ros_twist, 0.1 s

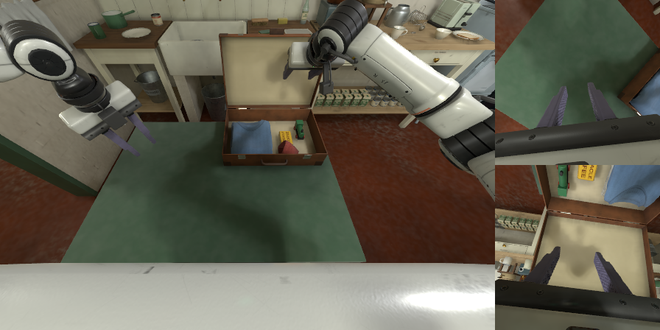R 702 -168 283, 74 0 -67, 0 100 0, 73. L 463 303 201, 18 0 -98, 75 -65 14, 45. Base. Head 0 55. Camera 142 0 560, 57 0 -82, 0 -100 0

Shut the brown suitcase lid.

right_twist: {linear: {x: 0.044, y: 0.058, z: 0.122}, angular: {x: 0.00, y: -0.20, z: 0.00}}
right_gripper: {position: 0.073}
left_twist: {linear: {x: 0.000, y: 0.000, z: 0.000}, angular: {x: 0.00, y: 0.00, z: 0.00}}
left_gripper: {position: 0.045}
cmd_vel: {linear: {x: 0.000, y: 0.000}, angular: {z: 0.00}}
head: {pan: 0.00, tilt: 0.00}
